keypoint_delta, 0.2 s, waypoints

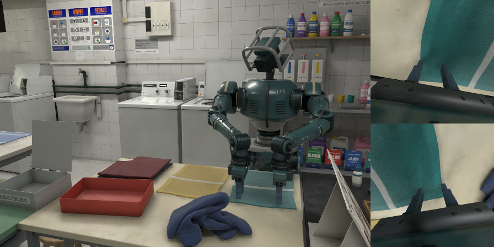R 204 545 1184, 0 100 1, -32 1 -95, 45. L 346 548 1142, 0 100 0, 30 0 95, 45. Base. Camera 1397, 0 22 98, 100 2 0

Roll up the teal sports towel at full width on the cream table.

R500504500500500500500500500 L500504500500500500500500500 B500500500
